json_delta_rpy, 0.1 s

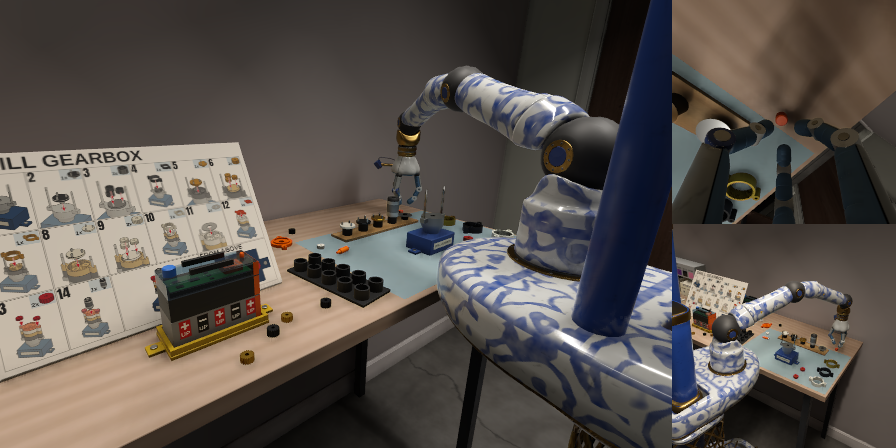R 674 -209 50, 4 -3 -100, 33 -94 4, 28, tips 0 -22 147, 19 11 147, -19 11 147. Base. Camera -203 594 332, 81 -50 -30, -52 -85 2

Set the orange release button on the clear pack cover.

{"arm": {"position": {"x": 0.5, "y": 0.2, "z": -2.2}, "rotation": {"roll": 0.5, "pitch": 0.4, "yaw": 0.0}, "grip": 0.19}}
